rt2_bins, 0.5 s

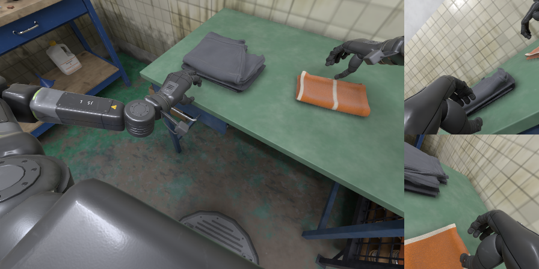R 735 -141 918, 19 16 -97, 74 62 24, 40, tips 15 19 124, 21 74 126, 4 74 125, -12 75 121, -28 77 109. L 459 251 908, 65 -7 -75, -75 7 -66, 36, tips 15 -22 124, 21 -73 125, 4 -72 125, -13 -73 122, -27 -75 110. Base. Head 26 54. Camera 96 33 1324, 46 25 -85, 43 -90 -3

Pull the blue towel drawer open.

0 128 128 128 128 128 128 148 128 128 128 128 128 128 128 128 128 128 128 128 128 128 128 112 169 88 125 84 121 160 128 128 128 128 128 128 128 128 128 128 128 128 128 128 128 128 128 128 128 128
